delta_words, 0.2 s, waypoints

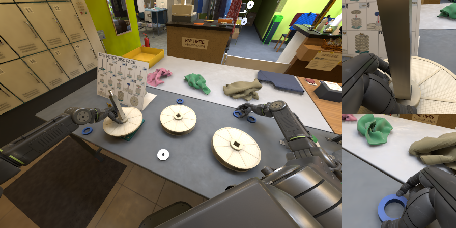R 429 526 508, -57 82 6, 9 -1 100, 29, tips 13 9 104, 13 64 105, 5 37 58, -8 33 52, -17 33 47. L -268 468 414, 57 82 6, 11 0 -99, 32, tips 14 -9 105, 13 -69 105, 5 -38 53, -9 -36 47, -19 -35 43. Base. Head -21 46. Camera 539, 0 72 69, 100 0 0

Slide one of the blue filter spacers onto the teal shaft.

R up 2 close 15t501518498i501483497m500500498r500500499l500500498 L right 0 close 15t500486498i501513498m500500501r500500500l501500500 B500500500
